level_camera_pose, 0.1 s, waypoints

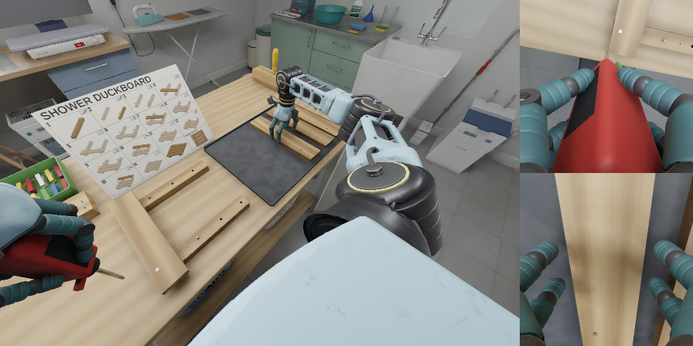R 97 515 624, 0 100 -1, 70 1 72, 78, tips 19 -47 131, 19 47 131, -19 47 131, -19 -47 131. L -251 255 63, 0 100 0, 55 0 84, 16, tips 21 16 129, 19 -17 130, -19 -16 129, -19 18 130. Base. Head -46 52. Camera 554, 0 78 62, 100 0 0
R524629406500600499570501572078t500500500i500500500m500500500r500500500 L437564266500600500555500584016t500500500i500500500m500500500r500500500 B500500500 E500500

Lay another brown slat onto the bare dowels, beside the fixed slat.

R524632406499600500569500572078 L437563266500600500555500584003t498470482i500544469m500545459r500456469 B500500501 E501500
